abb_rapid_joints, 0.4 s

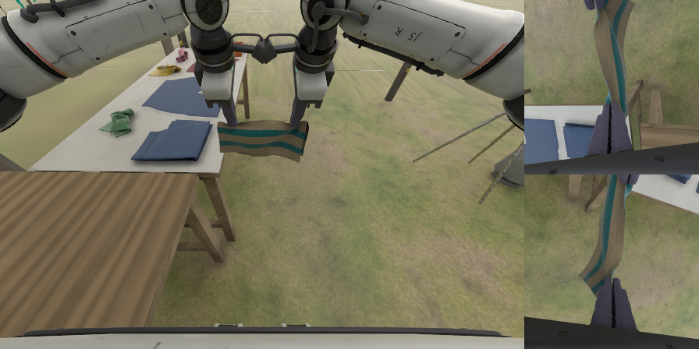R joints 101 23 -83 86 -98 93 -28, 570 -89 211, 35 0 -94, 94 0 35, 2. L joints 102 22 -83 85 82 -92 -28, 571 82 211, 34 0 -94, -94 0 -34, 2. Torso joints 355. Base. Head 0 49. Camera 148 0 471, 66 0 -75, 0 -100 0
T_ROB_R: MoveAbsJ [101.4,23.2,-83.2,86.0,-98.4,92.7,-27.6], vmax, fine, tool0;
T_ROB_R: g_MoveTo 2.1;
T_ROB_L: MoveAbsJ [101.5,22.0,-83.5,85.0,81.8,-92.4,-27.9], vmax, fine, tool0;
T_ROB_L: g_MoveTo 1.8;
Set_torso [354.7];
Set_base [0.0,0.0,0.0];
Set_head [0.0,48.8];

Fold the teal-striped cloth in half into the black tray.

T_ROB_R: g_MoveTo 0.0;
T_ROB_L: MoveAbsJ [101.5,21.9,-83.5,84.9,81.8,-92.5,-28.0], vmax, fine, tool0;
T_ROB_L: g_MoveTo 3.1;
Set_base [-127.0,-0.8,0.1];
Set_head [0.1,48.8];
